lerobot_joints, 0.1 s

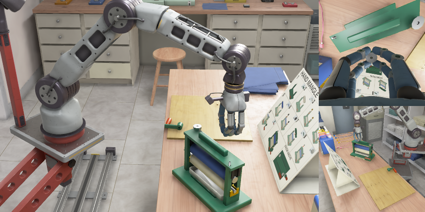R joints 72 38 74 0 68 -124, 484 -624 235, 0 0 -100, 61 79 0, 2, tips 19 -10 146, 18 9 146, -18 9 146, -18 -9 146. Torso joints 404. Base. Camera -551 -1165 947, 68 55 -47, 63 -78 -1
{"j1.pos": 72.2, "j2.pos": 38.1, "j3.pos": 74.3, "j4.pos": -0.1, "j5.pos": 67.7, "j6.pos": -124.2, "grip.pos": 2, "thumb_x.pos": 19.0, "thumb_y.pos": -9.5, "thumb_z.pos": 146.2, "index_x.pos": 18.4, "index_y.pos": 8.8, "index_z.pos": 146.3, "middle_x.pos": -18.4, "middle_y.pos": 8.6, "middle_z.pos": 145.9, "ring_x.pos": -18.4, "ring_y.pos": -9.2, "ring_z.pos": 146.1, "t1.pos": 404.4, "forward.pos": 0.0, "left.pos": 0.0, "turn_left.pos": 0.0}

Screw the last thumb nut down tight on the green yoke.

{"j1.pos": 74.4, "j2.pos": 39.3, "j3.pos": 71.7, "j4.pos": -0.2, "j5.pos": 69.1, "j6.pos": -136.0, "grip.pos": 2, "thumb_x.pos": 18.8, "thumb_y.pos": -9.7, "thumb_z.pos": 146.2, "index_x.pos": 18.4, "index_y.pos": 9.1, "index_z.pos": 146.3, "middle_x.pos": -18.4, "middle_y.pos": 8.2, "middle_z.pos": 145.2, "ring_x.pos": -18.4, "ring_y.pos": -9.4, "ring_z.pos": 146.1, "t1.pos": 404.5, "forward.pos": 0.0, "left.pos": 0.1, "turn_left.pos": 0.0}
